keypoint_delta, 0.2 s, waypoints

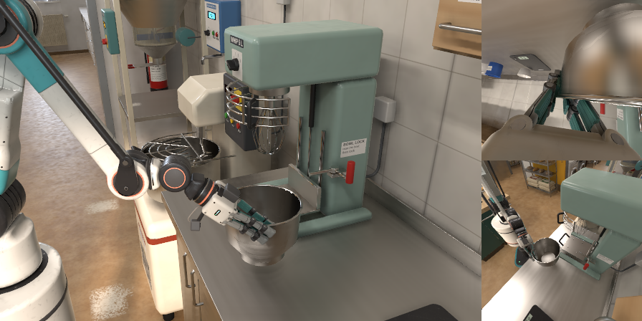R 46 583 856, 79 61 -2, 7 -6 100, 13. Camera 769, -1 42 91, 100 1 0

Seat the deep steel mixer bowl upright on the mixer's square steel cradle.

R496484550497500496498502470
